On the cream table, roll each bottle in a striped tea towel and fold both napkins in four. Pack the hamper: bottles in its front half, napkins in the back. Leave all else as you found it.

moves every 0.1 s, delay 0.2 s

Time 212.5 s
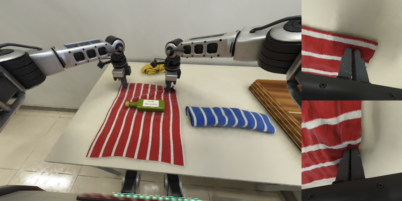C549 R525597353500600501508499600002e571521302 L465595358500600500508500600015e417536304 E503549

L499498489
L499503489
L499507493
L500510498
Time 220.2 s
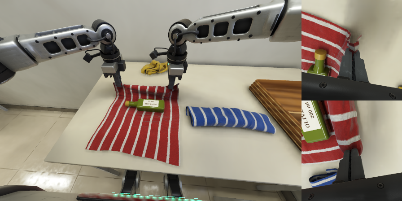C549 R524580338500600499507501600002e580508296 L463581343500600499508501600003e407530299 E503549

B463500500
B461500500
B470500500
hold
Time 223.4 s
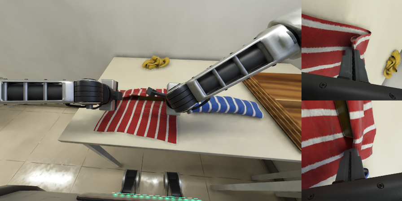C549 R523591328505575566506434575002e576505296 L463591332505575566506434575003e390540284 E503549

hold
hold
R501499501500500500510 L499499501500500500510
R501498502500501500524 L499498502500500500524
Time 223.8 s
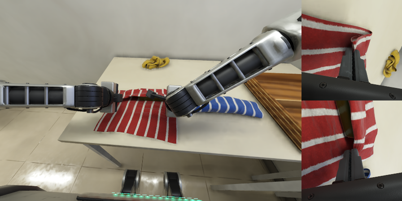C549 R523591327505574567506433574002e576505296 L463591332505575567506433574003e390540284 E503549

R500497503 L500497503
R500496503500500500509 L501496504500500500509
R500496503 L501496503
R500497502 L500497502
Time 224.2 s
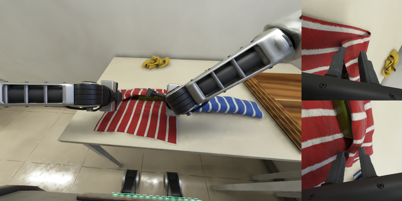C549 R523590329505574567506433574035e576504296 L463590333505575566506433574036e390540284 E503549

R500496499 L500496499
R500493496 L500493496
R499489492499500500500 L499488492
R498486491498500500507 L497486491498500500505
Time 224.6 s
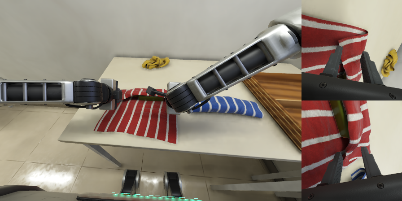C549 R523588328505574567506433574035e577503295 L463588333505574567506433574036e390539284 E503549

R496485493495500500500 L494486493494500501500
R495487497491500500505e503486492 L492486496491500501508
R494490501490500501500e503489493 L490489498490500501500
R494492502490500501506 L489491500490500501504
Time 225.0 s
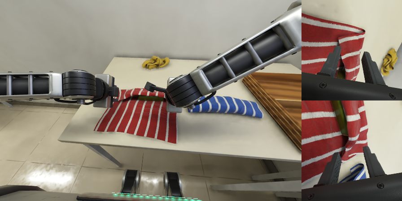C549 R521582325505579561506439579048e578498292 L461582330505579561506439579045e387535282 E503549

R494493503489500501500 L490492502489500501500
R494493503489500501506e502500499 L490492502489500501504e498489498
R494494503490500501500e501501500 L490493502490500501500
R494495503490500501506e499501501 L490493502490500501505
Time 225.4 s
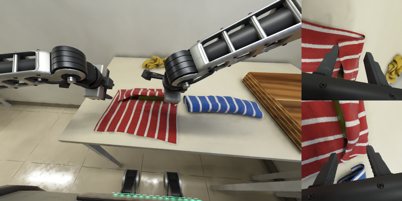C549 R519578326504588547507453588060e579496291 L456578330503588547507453588053e386530280 E503549

R493495505489500501500 L490493503490500500500
R493496505489500501507 L490492505490500500504
R493497505490500501500 L490492506489500501500
R493498506490500501507 L490491507489500501505
